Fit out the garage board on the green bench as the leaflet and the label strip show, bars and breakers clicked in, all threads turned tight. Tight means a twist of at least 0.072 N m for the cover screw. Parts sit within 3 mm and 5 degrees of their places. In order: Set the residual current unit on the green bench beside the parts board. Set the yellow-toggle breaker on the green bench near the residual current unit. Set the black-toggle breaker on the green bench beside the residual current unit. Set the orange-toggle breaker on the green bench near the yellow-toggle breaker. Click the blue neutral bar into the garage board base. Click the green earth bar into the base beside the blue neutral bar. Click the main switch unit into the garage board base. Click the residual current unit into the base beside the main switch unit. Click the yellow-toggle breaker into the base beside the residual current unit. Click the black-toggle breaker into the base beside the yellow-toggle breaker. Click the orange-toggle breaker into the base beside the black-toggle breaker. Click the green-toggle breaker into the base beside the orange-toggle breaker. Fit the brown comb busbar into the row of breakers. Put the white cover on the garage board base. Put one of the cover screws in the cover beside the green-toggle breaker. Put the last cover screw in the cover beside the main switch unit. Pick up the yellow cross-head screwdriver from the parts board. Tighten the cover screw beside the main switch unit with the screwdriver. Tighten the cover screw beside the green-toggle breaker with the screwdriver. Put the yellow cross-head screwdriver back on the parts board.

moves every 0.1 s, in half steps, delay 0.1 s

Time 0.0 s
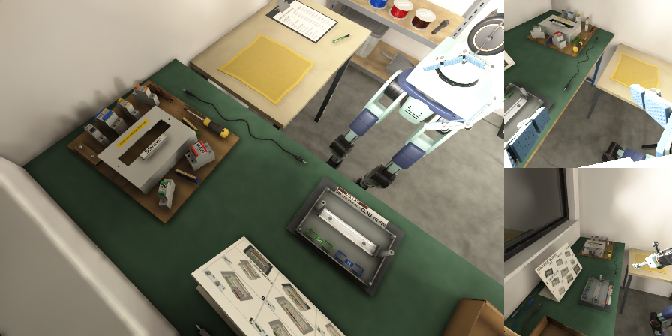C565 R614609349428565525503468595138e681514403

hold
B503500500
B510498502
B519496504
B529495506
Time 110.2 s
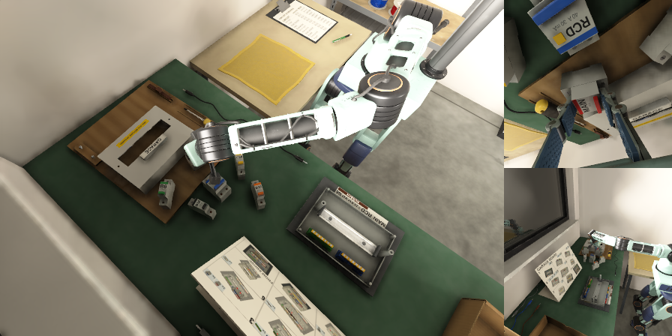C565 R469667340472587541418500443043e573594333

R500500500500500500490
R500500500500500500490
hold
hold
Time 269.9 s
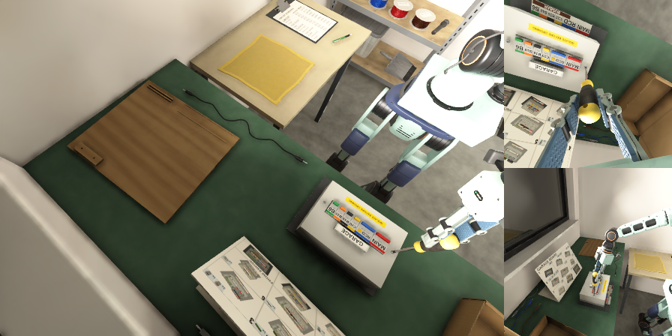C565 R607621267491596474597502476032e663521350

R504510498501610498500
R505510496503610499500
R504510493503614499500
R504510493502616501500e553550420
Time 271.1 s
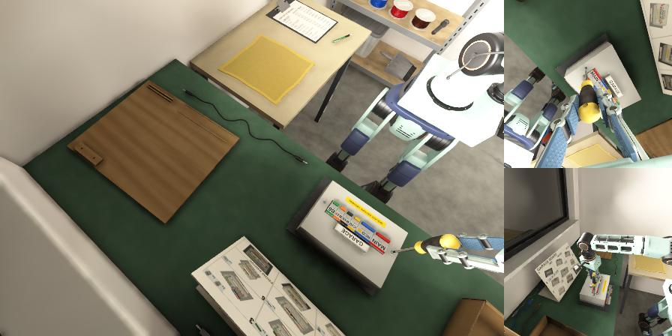C565 R608621263491597524409502458032e671550312

R500502500503552502500
R502496501502518501500
R503490502500484500500
R503486502500458500500
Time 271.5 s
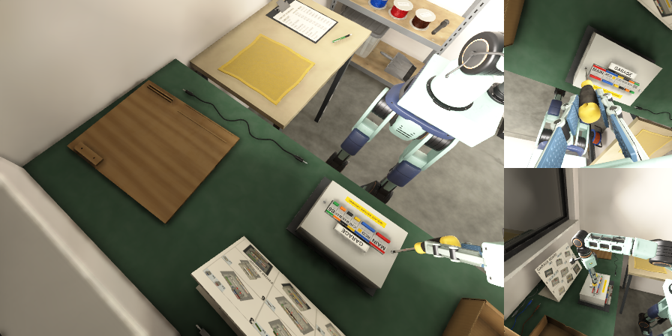C565 R607621262500596526400501495032e666554310

R505488503500434500500e537478516
R507492504502410501500e553464529
R507492507502396501500
R505494508500392500500
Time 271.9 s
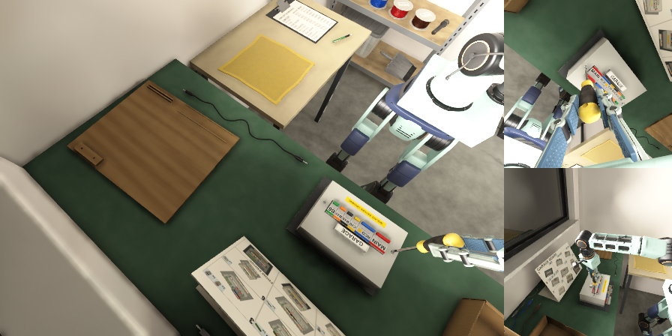C565 R608619263488596524412501452032e673549313

R502496508500392500500
R502498508500392500500
R502498508501392498500
R500500507501392498500
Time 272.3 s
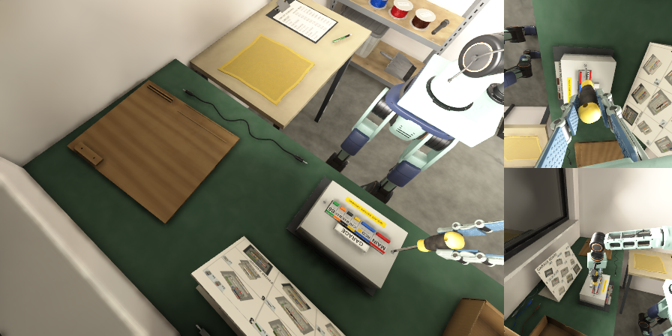C565 R609618265473596505484501401032e678531332

R497500508501390498500
R496498507501392498500e460460567
R494498506501394498500e456470555
R494500506500392500500e453480544
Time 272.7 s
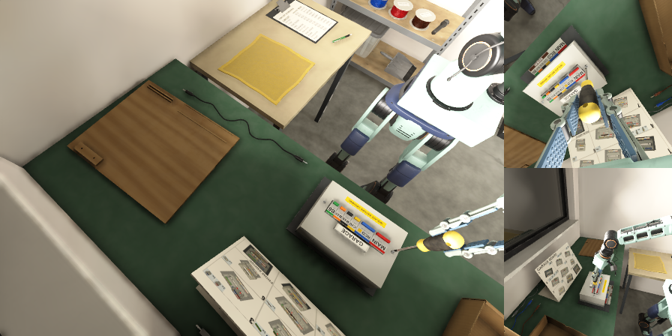C565 R608618266478596485561502421032e670522347

R491500504498392499500e453490529
R492498502498392499500
R492498497500394500500
R492498497500392500500
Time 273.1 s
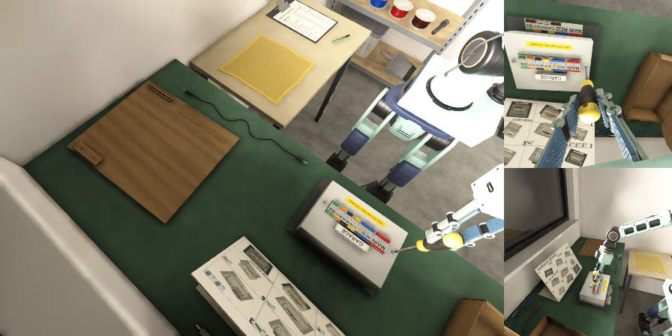C565 R606618267496596473599501488032e660521350

R493500496500390500500
R493502496500390500500
R494500494500392500500
R495500492500392500500e451538454
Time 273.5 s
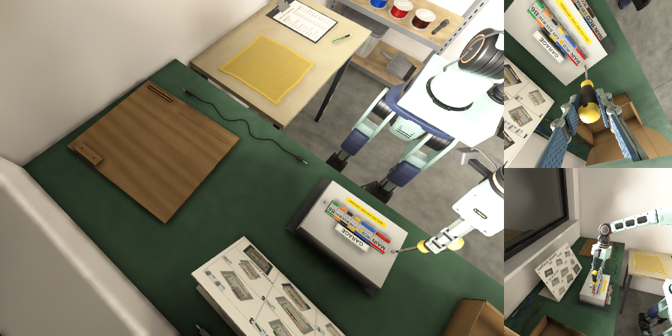C565 R605618266516596479577501563032e648527343

R495500492498390499500e455542452
R498502492498392499500e460544455
R500500493498402499500
R499500494500420500500
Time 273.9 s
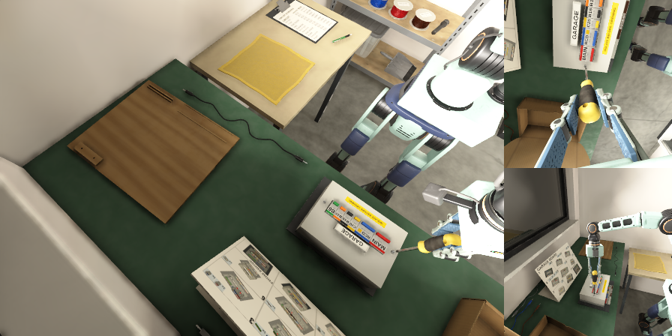C565 R604618265526596495517501599032e640534335

R498500496500446500500
R499500497497474501500
hold
R500498500
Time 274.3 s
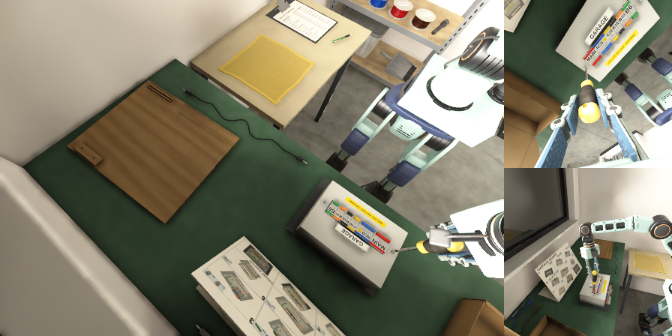C565 R604618264526596506474501597032e637540331

hold
R498502499
R500506500
R501508498502500501500
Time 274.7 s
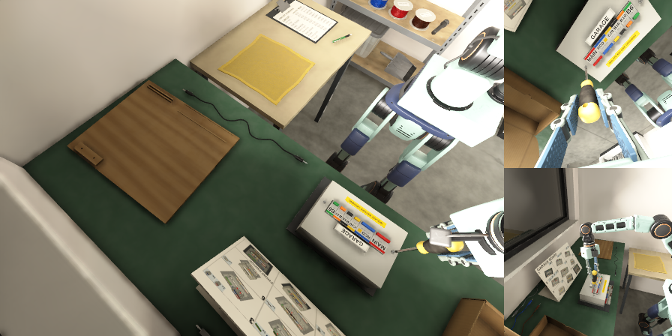C565 R604618264526596505474502597032e637539331

R503508499
R503508499
R502506501
R502506501500506500500
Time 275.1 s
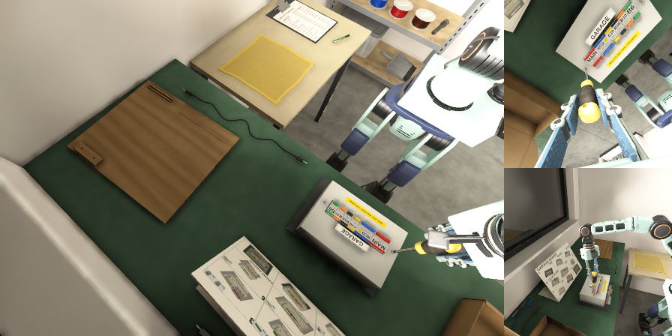C565 R604620263525597506474501597032e637540330

R502506501500516500500
R501506503500532500500
R500506504500548500500
R498506506500570500500
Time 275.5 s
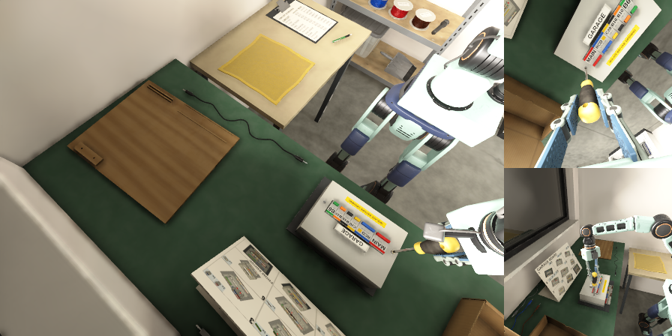C565 R604621264526597501491501600032e638537333

R500506507500594500500e536462533
R503506507502610501500
R504508505502616501500
R505508503502618501500
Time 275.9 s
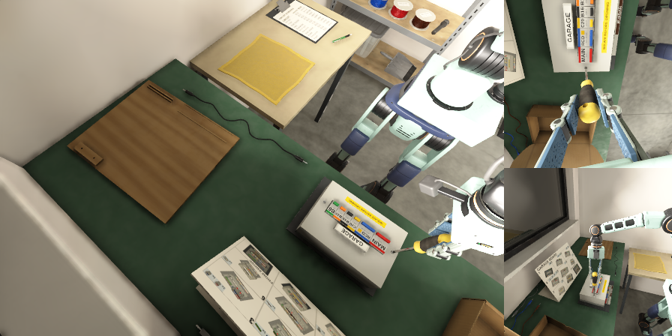C565 R604621266522596485550502587032e645530339

R505508503502618501500
R506508502503614499500
R506508502503610499500
R506508502502610501500e556492502
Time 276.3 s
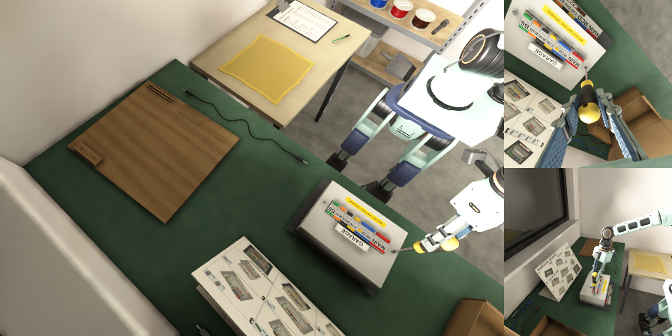C565 R606621266503596474598502518032e656523347

R507508500502606501500e555502488
R506508499502608501500e555510473
R504508498503612499500e554520456
R505508496502616501500e558534440
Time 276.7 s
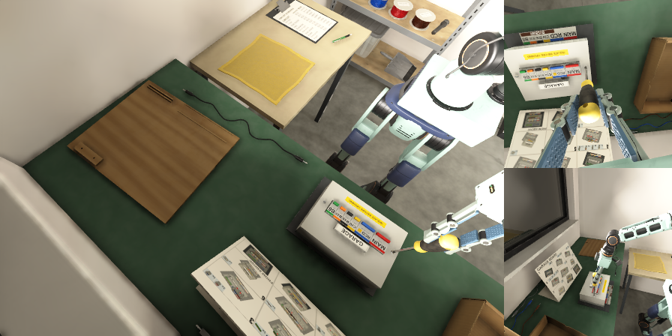C565 R608621266481596481574501433032e671523344

R504508493502618501500e556548427
R503508492502618501500e547560416
R500506493502616501500
R500506493502618504500
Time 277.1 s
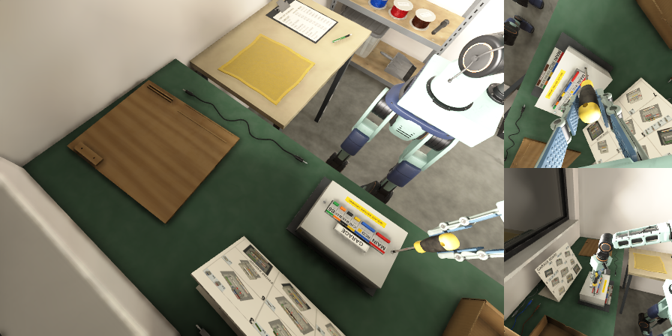C565 R609621265475597502497501400032e680535328

R497506493502618504500
R497506493502618504500
R493506496503618502500
R493506496503614502500
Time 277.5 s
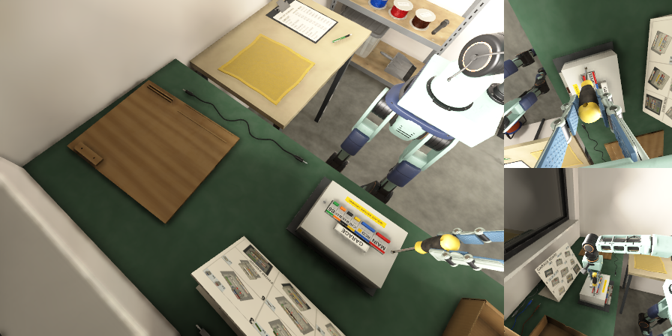C565 R608622263486597522421502439032e674550312

R494504498502596501500
R497504501501570503500
R502498501
R502492501502500501500
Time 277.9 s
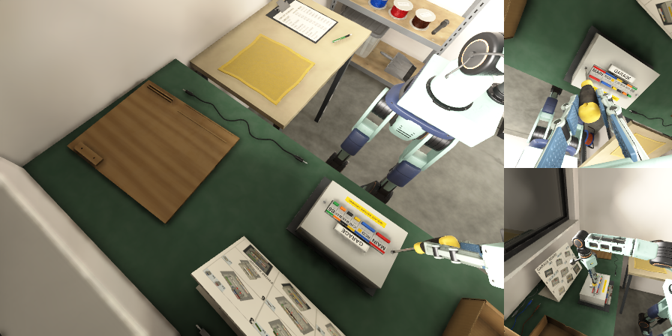C565 R607622262501597526400502497032e666556308

R503486502502470501500e518494502
R503488502500446500500
R506490502500420500500
R507490504500402500500
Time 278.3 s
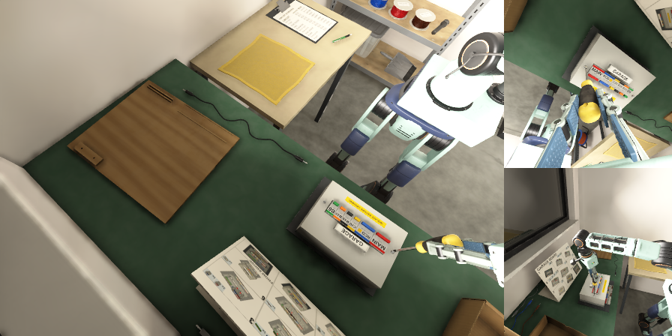C565 R607620262493596526405501469032e672552311

R507492507501392498500
R506494509501390498500
R502498508500392500500e528436568
R502498508500392500500
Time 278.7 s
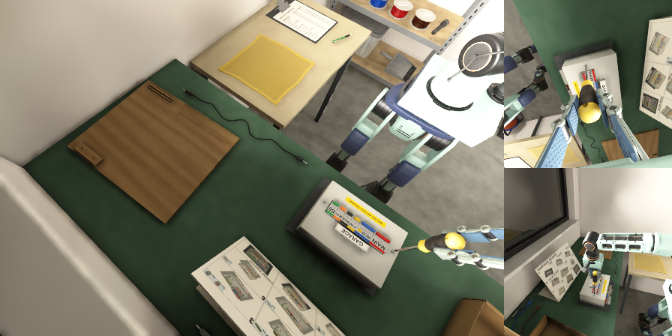C565 R608618264478596516447502415032e679542320

R499498509501392498500
R497500508501392498500
R496500507499392497500
R497498505499392497500
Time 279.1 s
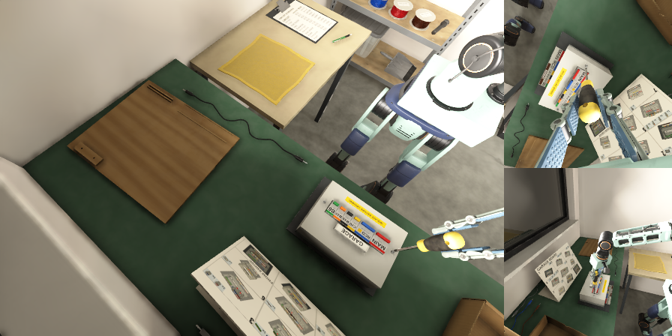C565 R608618265475596493535502406032e675525341

R494498506501392498500
R492500505501390498500e452482534
R492500502498392499500e456492517
R493500500498392499500
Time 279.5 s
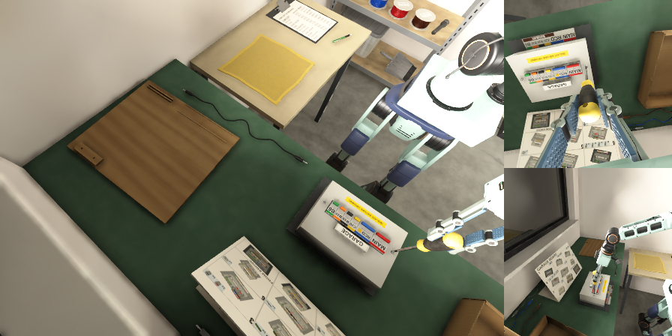C565 R607618267488597477592501460032e664521349

R491498499500390500500
R492498497500390500500
R493500496500390500500
R494500494498390499500
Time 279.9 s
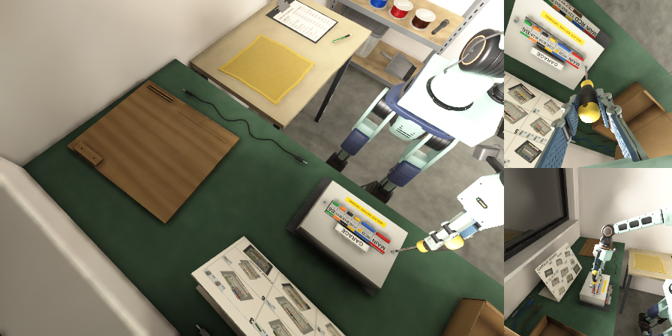C565 R605618266509597476592501540032e653524345

R495500492498392499500
R495500492498394499500e454542454
R498500492500392500500
R501502491500394500500
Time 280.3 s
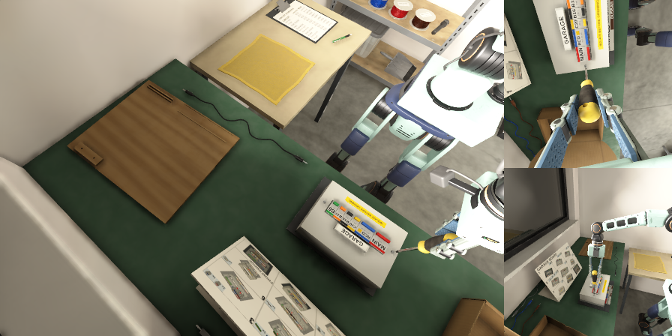C565 R604618265524596490535501594032e642533336

R497500493498410499500
R496500495498436499500
R498500499498466499500
R500500500500488500500
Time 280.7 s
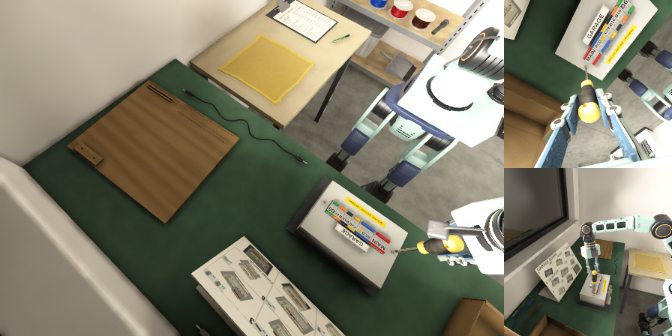C565 R604618263526596505476501597032e637540330

hold
hold
R502506501
R501512503497500501500
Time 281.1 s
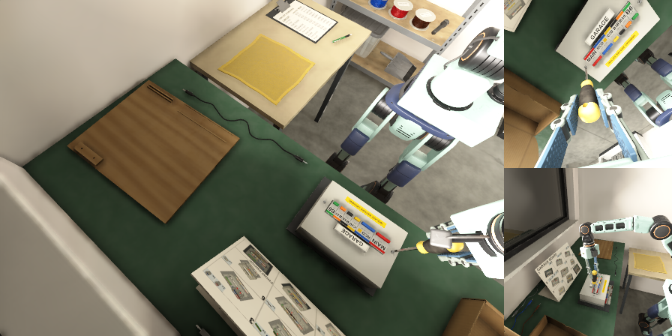C565 R604618264526596506474501597032e637540330

R502510501
R502506501
R503506499
R503508499500502500500
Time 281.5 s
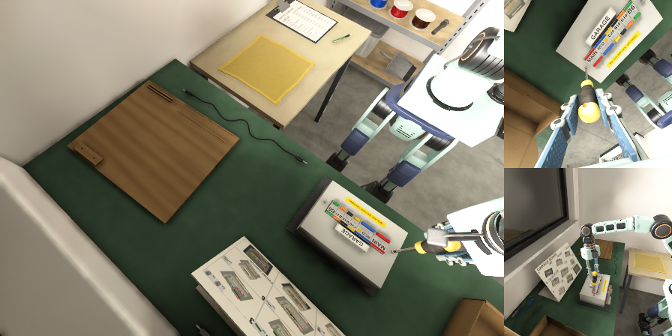C565 R604620264526597505474502597032e638539330

R502508501500512500500
R499508502500526500500
R499508502500542500500
R500508504500560500500
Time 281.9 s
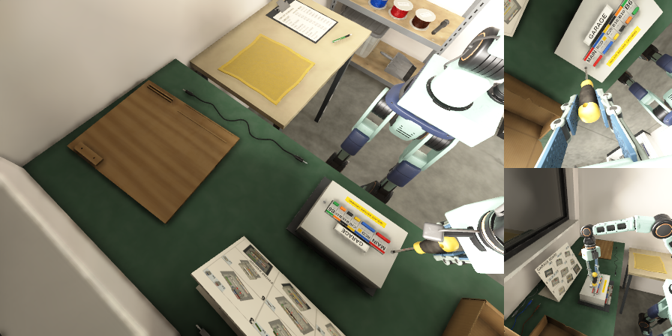C565 R604622264526597502487502599032e639537332

R501508506500586500500e534466529
R503508507500606500500e547458535
R504508505502616501500
R505508503503616499500
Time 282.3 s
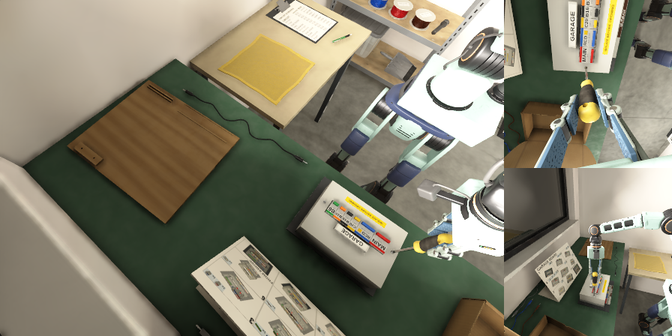C565 R605621266521596484552503585032e647528340

R505510503503618499500
R507510504503616499500
R508510503500614500500
R506510502501610498500e555490507
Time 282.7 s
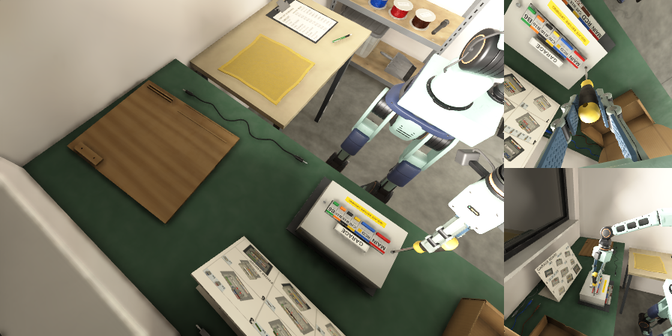C565 R606621267502596473599502515032e659522348

R506510499501608498500
R507510497503608499500
R507510497503610499500
R505510496501614498500e560532443
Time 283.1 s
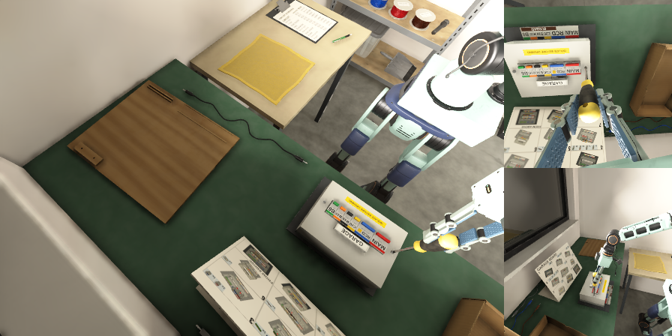C565 R608621266483596480580502440032e671523345

R503510495500618500500
R503508492502620501500
R501508491502618501500
R498508492502618501500
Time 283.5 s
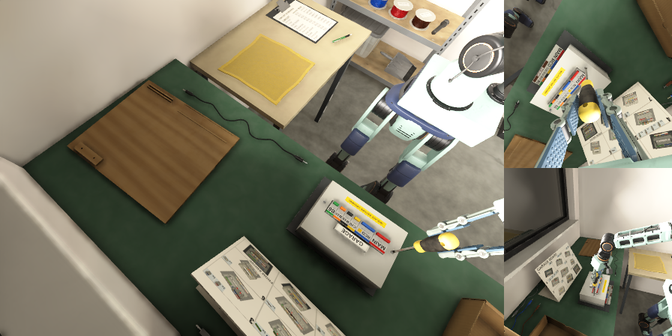C565 R609621265475597497516501401032e679531333

R497508493501620503500
R497508493502620504500
R494506494502620504500e466576431
R493506496502618501500e452568445
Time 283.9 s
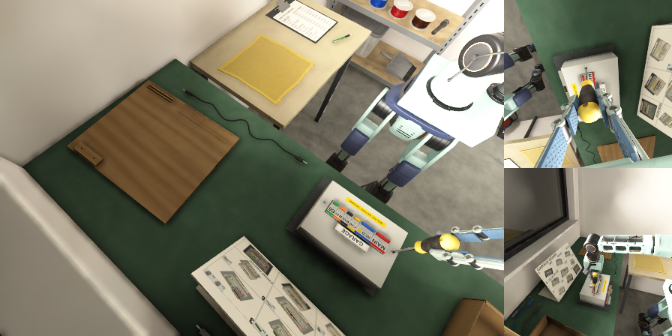C565 R608622263482597518434502425032e678546316

R494506498502604501500
R496506500501582503500
R500502500501548503500
R500496500502514501500
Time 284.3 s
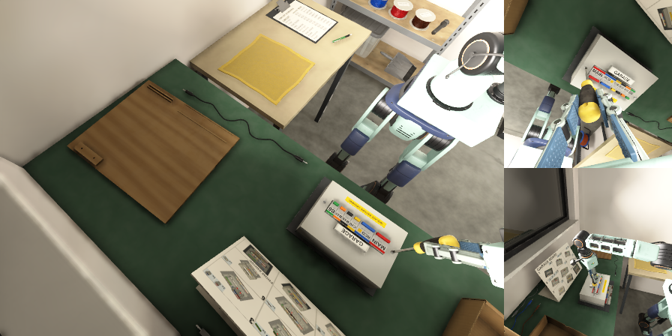C565 R607622262500597526400502495032e667557308

R502490501502482501500
R503486502500456500500
R505488503500430500500
R507490504500408500500
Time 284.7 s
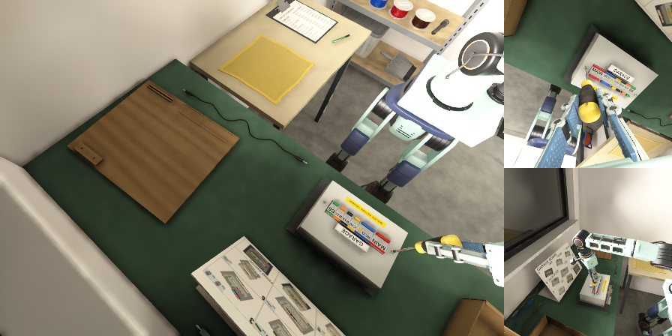C565 R607620263497597526402502482032e669555309

R508492505500396500500e557450544
R506494506500394500500e549444553
R502496508500392500500e534436562
R502498508500390500500
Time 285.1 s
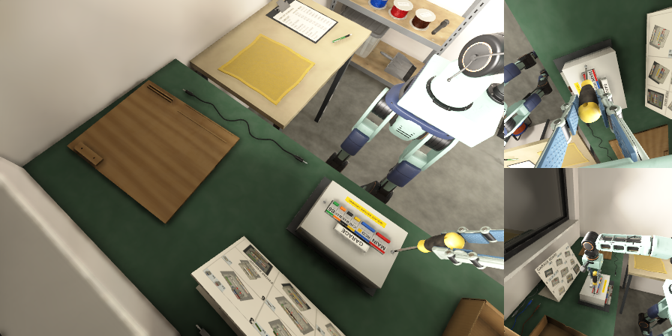C565 R608619264480597517439501421032e680545318

R502500508500390500500
R500500507501390498500
R497500508501392498500
R496498507500392500500
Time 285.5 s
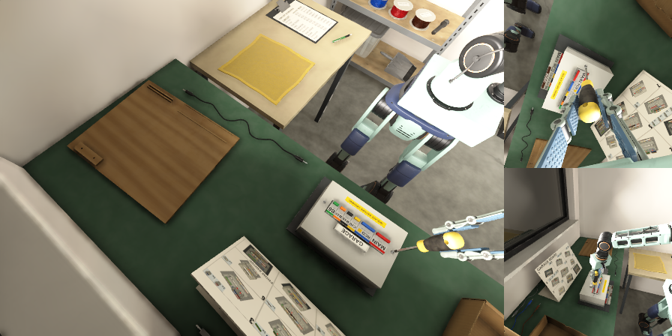C565 R608619265474596494527501404032e677527338

R496498507500392500500
R494498506501392498500
R492500502501392498500e451490525
R493500500498392499500
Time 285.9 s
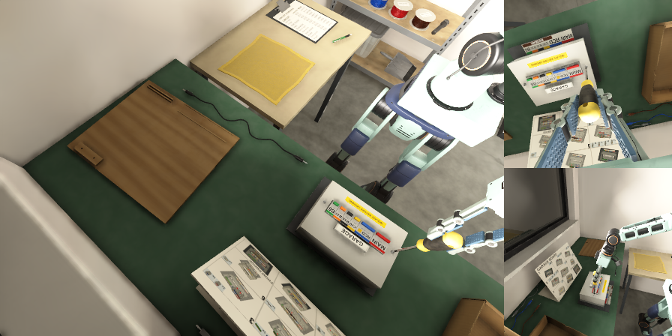C565 R607618267486597478588502452032e666521348

R494498498498388499500
R491498499500390500500
R490500496500390500500
R493500496500392500500
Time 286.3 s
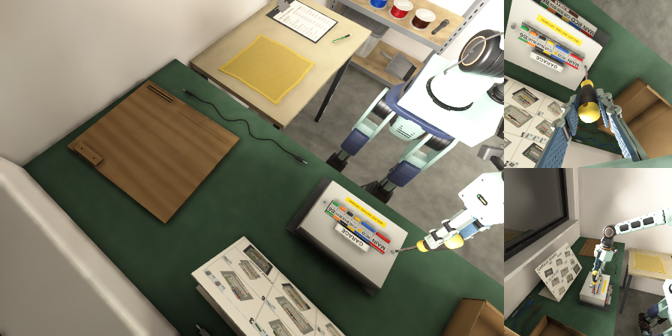C565 R606618267505597474597501522032e657523347

R494500494497390501500e453534458
R495500492497392501500
R498500492500392500500
R497500493500392500500
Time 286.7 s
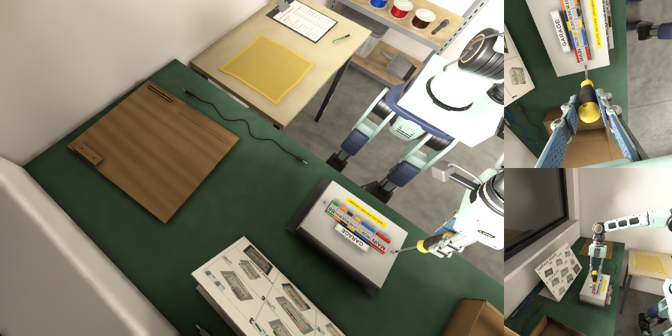C565 R604618265523597488542502591032e644532336

R497502493498404499500
R497500493498426499500
R498500496500452500500
R498500499500480500500
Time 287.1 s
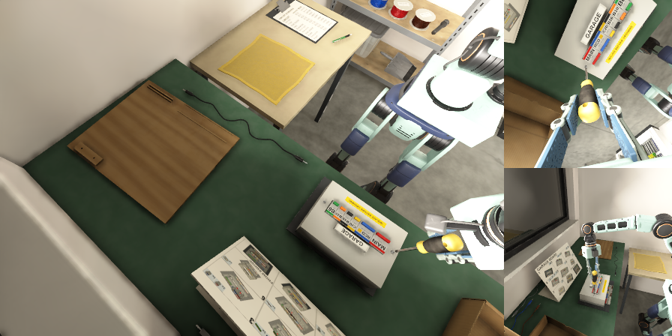C565 R604618264526596504479501598032e638540330

hold
hold
hold
R503504499
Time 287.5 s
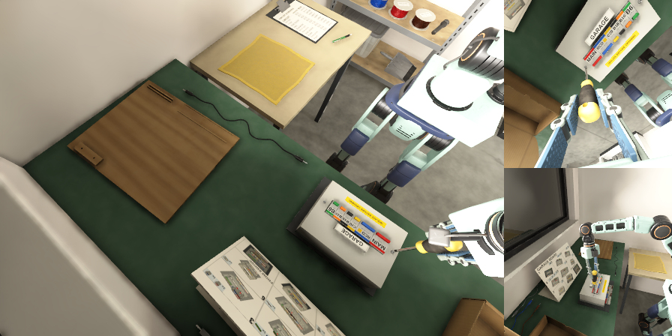C565 R604618264526596506474501597032e638540330

R503508499497500501500
R503510499
R503508499
R503506499
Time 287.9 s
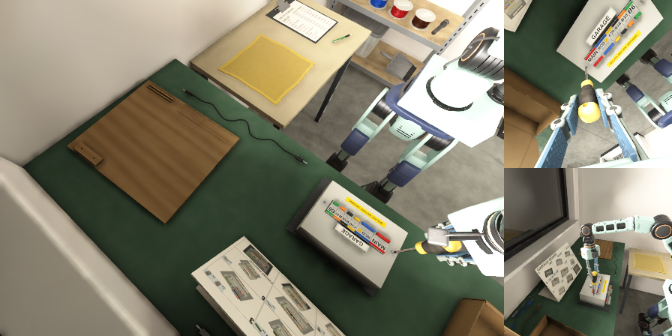C565 R604620264526597504474502597032e638539330

R503506499500502500500
R502508501500512500500
R501508503500524500500
R500510504501542498500e513484509
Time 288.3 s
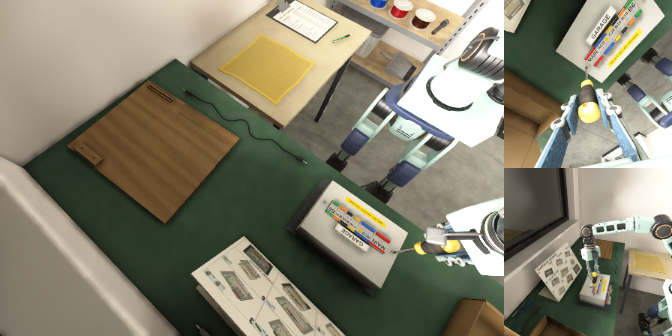C565 R605621264526597503478502597032e639539331

R501510503501560498500e521478516
R502508504500584500500
R504508505500606500500
R504508505500614500500
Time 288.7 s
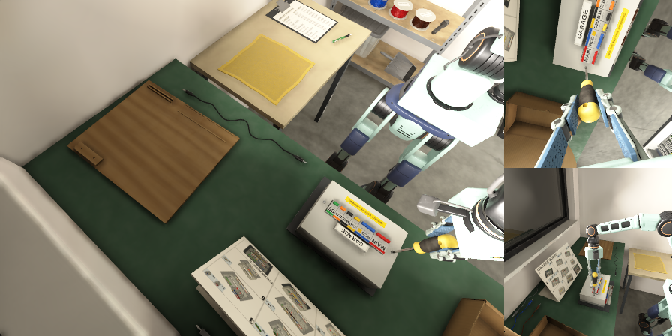C565 R605622265524597490532502595032e645531338

R505508503501618498500
R505508503501616498500e558468535
R507508504501616498500e560474529
R508508503501616498500e557482522
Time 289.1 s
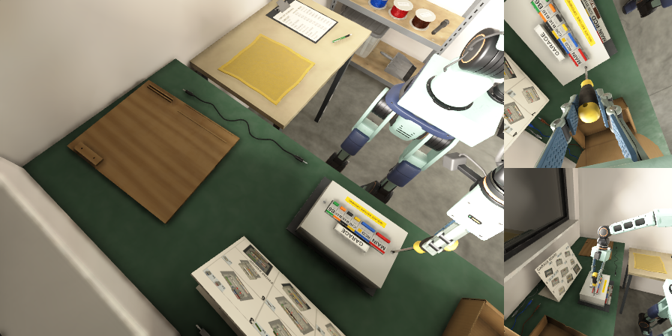C565 R606622267508596474593502537032e658523346

R507508500501612498500e554490508
R508508498501610498500
R507510497501612498500
R507510497501614498500
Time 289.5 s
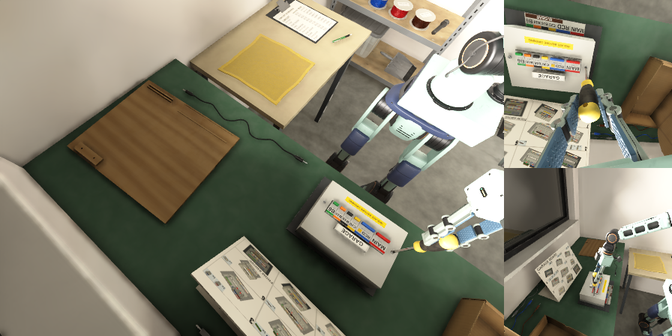C565 R607621267488596475594502465032e667522347

R505508496501616498500e564536441
R504508493501616498500e563550427
R504508493500620500500e554562416
R501508491500618500500e536570414
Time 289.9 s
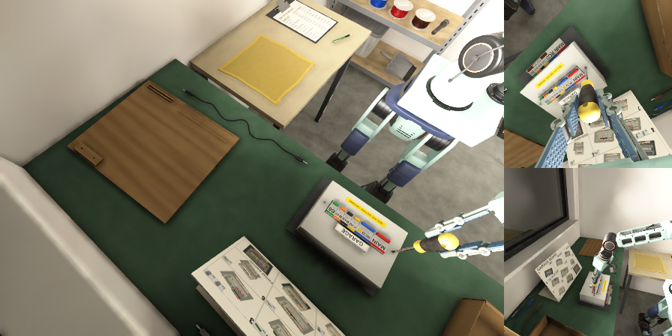C565 R609622265475597495526501403032e681532332

R500506493501618503500
R497506493501602503500
R498506496501580503500
R498506499501548503500
